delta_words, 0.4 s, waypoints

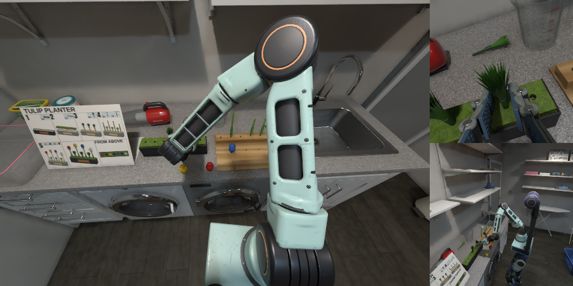R -121 525 486, 1 62 79, 100 0 -1, 24. Base. Camera 652, 0 77 64, 100 0 0

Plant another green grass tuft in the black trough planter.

R down 5 close 14 B500500500
